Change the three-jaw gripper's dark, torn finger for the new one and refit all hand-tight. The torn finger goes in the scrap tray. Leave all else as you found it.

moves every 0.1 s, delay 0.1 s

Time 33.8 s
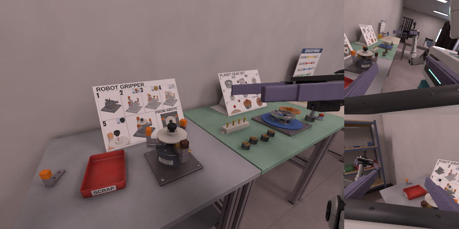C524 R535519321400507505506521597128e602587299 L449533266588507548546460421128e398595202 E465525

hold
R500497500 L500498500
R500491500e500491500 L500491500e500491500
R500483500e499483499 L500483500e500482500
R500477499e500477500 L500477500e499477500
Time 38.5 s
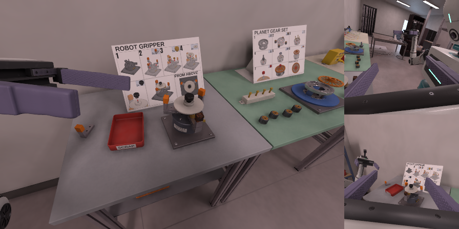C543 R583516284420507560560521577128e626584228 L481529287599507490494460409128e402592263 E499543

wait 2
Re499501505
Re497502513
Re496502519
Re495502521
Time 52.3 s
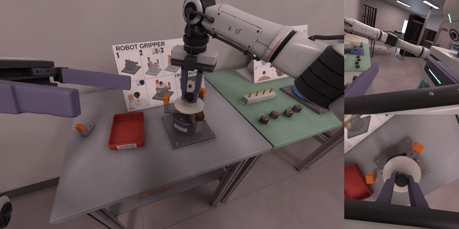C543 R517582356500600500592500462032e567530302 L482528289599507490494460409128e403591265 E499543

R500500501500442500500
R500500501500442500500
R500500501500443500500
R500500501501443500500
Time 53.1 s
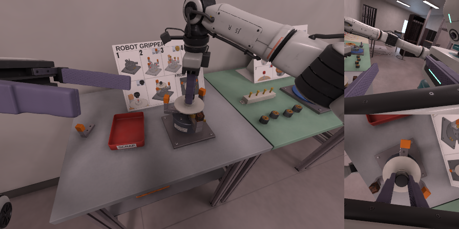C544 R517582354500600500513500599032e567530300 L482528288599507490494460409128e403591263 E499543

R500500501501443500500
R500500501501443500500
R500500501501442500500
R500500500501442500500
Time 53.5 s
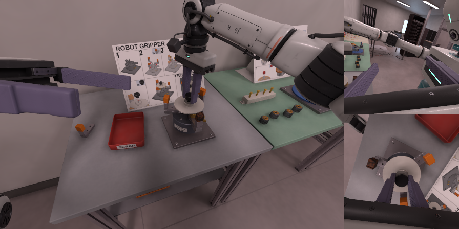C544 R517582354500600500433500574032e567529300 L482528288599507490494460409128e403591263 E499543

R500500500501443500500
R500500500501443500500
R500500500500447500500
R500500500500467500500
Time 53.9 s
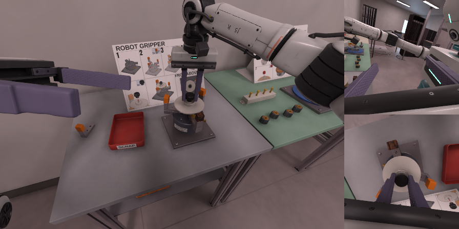C544 R517582354500600500400500498032e567529300 L482528288599507490494460409128e403591263 E499543

R500500500500488501500
hold
hold
R500500500500500500513
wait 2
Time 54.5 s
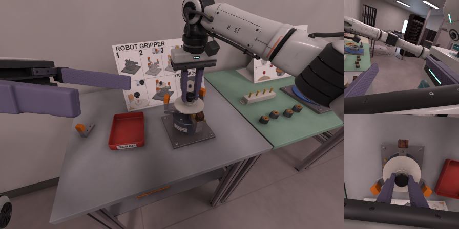C544 R517582354500600500402500478032e567529300 L482528288599507490494460409128e403591263 E499543

hold
hold
hold
R500500500500504501500
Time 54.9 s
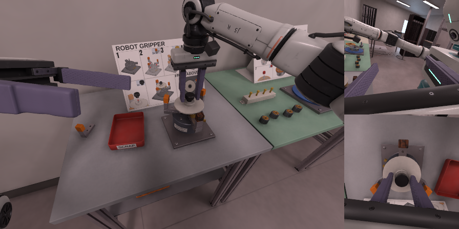C544 R517582354500600500402500478045e567529300 L482528288599507490494460409128e403591263 E499543

R500500500500524501500
R500500500500545500500
R500500500500555500500
R500500500500557500500
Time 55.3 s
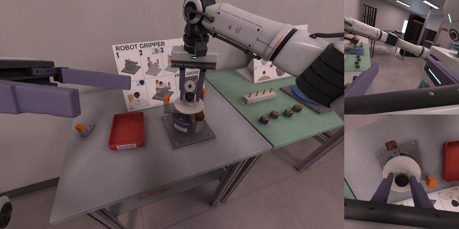C544 R517582354500600500403500523045e567529300 L482528288599507490494460409128e403591263 E499543

R500500500500557500500
R500500500500557500500
R500500500500557500500
R500500500500557501500
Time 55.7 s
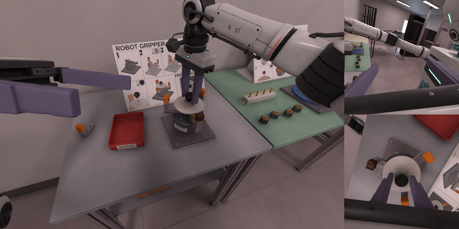C544 R517582354500600500454500589045e567529300 L482528288599507490494460409128e403591263 E499543

R499500500500558501500
R500500500500558500500
R500500500500557500500e499504501
R500500500500557500500
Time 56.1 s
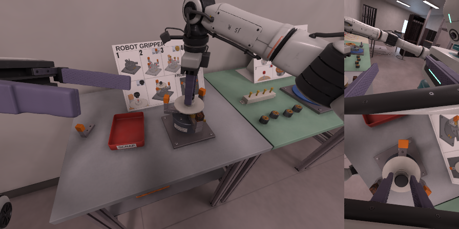C544 R517582354500600500539500592045e567529300 L482528288599507490494460409128e403591263 E499543

R500500500500557500500
R500500500500557500500
R500500500500557500500
R500500500500557500500
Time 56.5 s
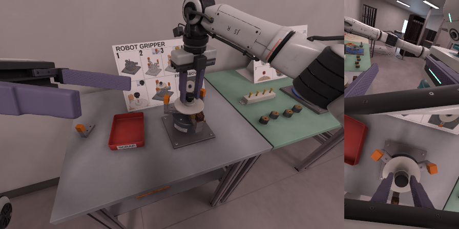C543 R517584354500600500595500530045e567532299 L482530287599507490494460409128e403592263 E499543

R500500500500557500500
R500500500500557500500
R500501500500557500500
R501501500500557500500
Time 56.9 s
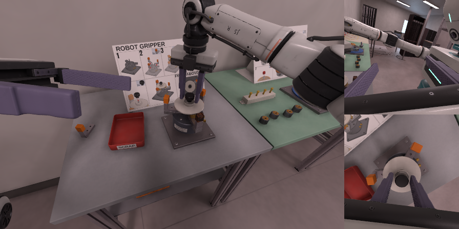C543 R517584354500600500585500448045e567532299 L482530287599507490494460409128e403592263 E499543

R501500500500558500500
R500499500500558500500
R499500500500557500500
R500500500500553500500
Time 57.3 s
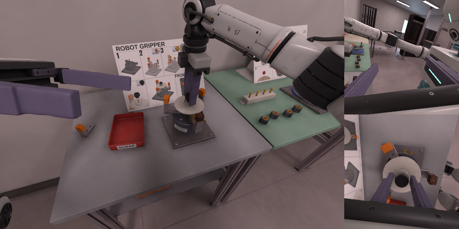C543 R517584354500600500515500401045e567532299 L482530287599507490494460409128e403592263 E499543

R500500500500533500500
R500500500500512500500
hold
hold
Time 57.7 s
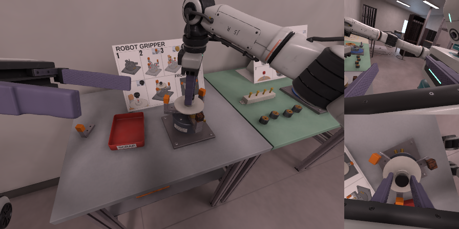C543 R517584354500600500474500403045e567532299 L482530287599507490494460409128e403592263 E499543

R500500500500499500460
R500500500500499500460
R500500500500500500460
R500500500500500500465
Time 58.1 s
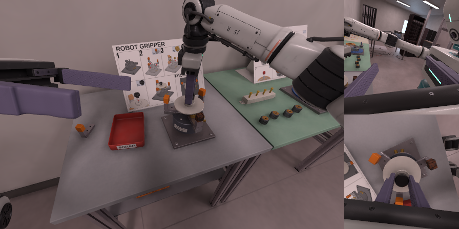C543 R517584353500600500475500403033e567532299 L482530287599507490494460409128e403592263 E499543

R500500501500496500500
R500500500500476500500
R500500501500455500500
R500500501500445500500
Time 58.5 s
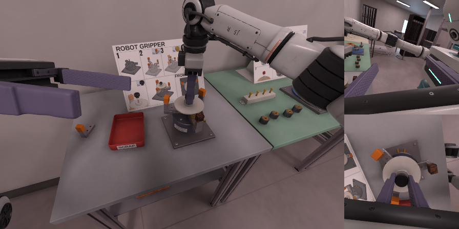C543 R517584353500600500499500400032e567532299 L482530287599507490494460409128e403592263 E499543

R501500501500443500500
R500500501500442500500
R500500501500443500500
R500500501500443500500
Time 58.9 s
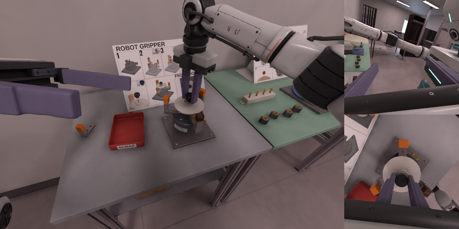C543 R517584353500600500575500434032e567532299 L482530287599507490494460409128e403592263 E499543

R500500501500443500500
R500500501500443500500
R500500501500442500500
R500500501500442500500
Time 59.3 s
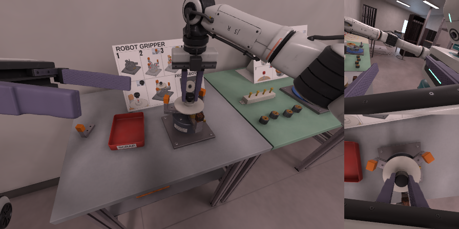C543 R517584353500600500599500514032e567532299 L482530287599507490494460409128e403592263 E499543

R500500501500443500500
R500500501500443500500
R500500501501443500500
R500500501500443500500
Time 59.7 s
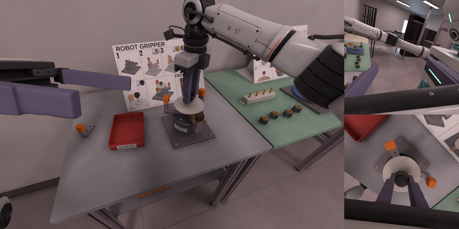C543 R517584353500600500553500585032e567531299 L482530287599507490494460409128e403592263 E499543

R500500501500443500500
R500500501501442500500
R500500501500442500500
R500500501500443500500
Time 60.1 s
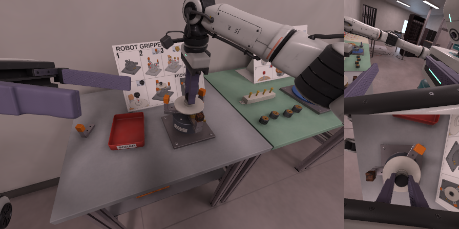C543 R517584353500600500470500595032e567531299 L482530287599507490494460409128e403592263 E499543

R500500501501443500500
R500500500500443500500
R500500500500442500500
R500500500500442500500
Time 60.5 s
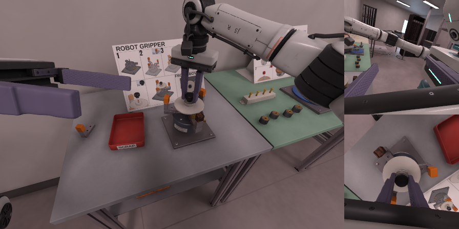C543 R517583353500600500408500540032e567531299 L482530287599507490494460409128e403592263 E499543

R500500500500447500500
R500500500500467500500
R500500500500488500500
hold
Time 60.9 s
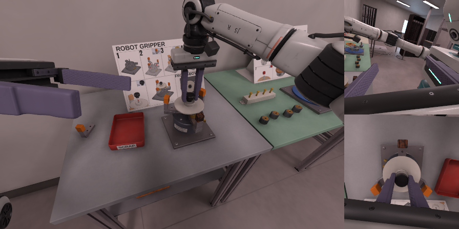C543 R517583353500600500402500479032e567531299 L482530287599507490494460409128e403592263 E499543

hold
R500500500500500500513
hold
hold
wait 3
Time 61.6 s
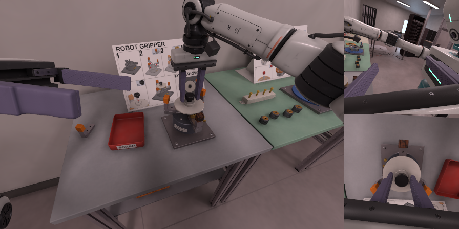C543 R517583353500600500402500478045e567531299 L482530287599507490494460409128e403592263 E499543

R500500500500504500500
R500500500500524500500
R500500500500545500500
R500500500500555500500
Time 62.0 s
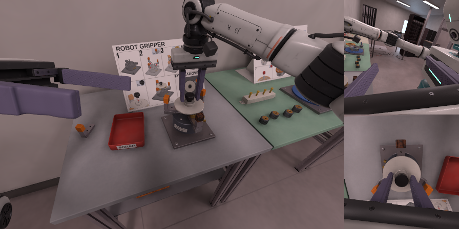C543 R517583353500600500400500493045e567531299 L482530287599507490494460409128e403592263 E499543

R500500500500557500500
R500500500500558500500
R500500500500558500500
R500500500500557501500
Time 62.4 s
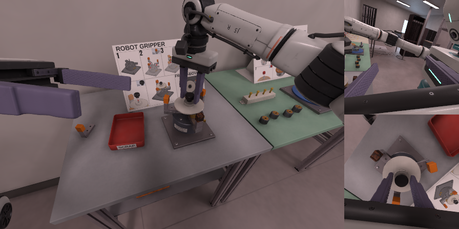C543 R517583353500600500429500570045e567531299 L482530287599507490494460409128e403592263 E499543

R500500500501557501500
R500500500500557500500
R500500500500557500500e498504501
R500500500500557500500
